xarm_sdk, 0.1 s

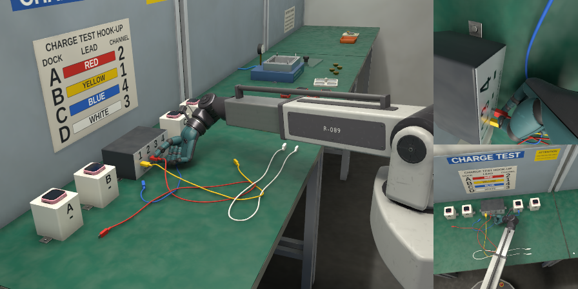R 710 -280 45, 67 75 1, -1 2 -100, 0, tips 15 41 121, 16 61 122, 7 32 71, -8 29 64, -17 31 57. Base. Camera 337 857 590, 15 -90 -40, -99 -15 -3
arm.set_servo_cartesian([709.6, -279.7, 45.3, -89.7, 1.1, -41.8])
arm.set_gripper_position(0)
arm.move_thumb(14.7, 41.2, 121.2)
arm.move_index(15.9, 60.9, 121.9)
arm.move_middle(6.6, 32.5, 71.3)
arm.move_ring(-7.7, 29.2, 64.4)
arm.move_little(-17.1, 31.1, 57.1)
base.move(0.0, 0.0, 0.0)

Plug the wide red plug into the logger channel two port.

arm.set_servo_cartesian([711.2, -282.4, 45.7, -89.6, 1.0, -38.3])
arm.move_thumb(16.7, 54.2, 116.2)
arm.move_index(17.9, 47.9, 118.9)
arm.move_middle(6.6, 32.3, 71.2)
arm.move_ring(-7.9, 29.5, 63.0)
arm.move_little(-16.2, 31.1, 57.2)
base.move(0.0, -0.1, 0.0)
